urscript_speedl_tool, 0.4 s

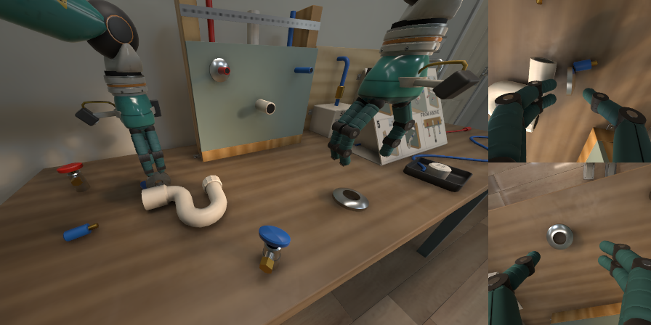R 220 132 268, 0 100 1, -97 1 -22, 82, tips 0 -50 146, 12 49 146, -12 48 147. L -208 186 319, -1 100 1, -58 -1 82, 36, tips 0 27 145, 12 -26 146, -12 -26 146. Base. Head -14 30. Camera 265, 0 50 87, 100 0 0

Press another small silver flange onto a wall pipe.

speedl(in_tool([0.000, 0.000, 0.000, 0.00, 0.00, 0.00]), a=5) # right
rq_move(90) # right
set_thumb([0.000, 0.000, 0.000]) # right
set_index([0.000, 0.000, 0.000]) # right
set_middle([0.000, 0.000, 0.000]) # right
speedl(in_tool([0.000, 0.000, 0.058, 0.00, 0.00, 0.00]), a=5) # left
rq_move(201) # left
set_thumb([0.000, -0.020, 0.003]) # left
set_index([0.000, 0.022, 0.001]) # left
set_middle([0.000, 0.020, 0.001]) # left
set_base([0.000, 0.000, 0.000])
set_head([0.00, 0.00])
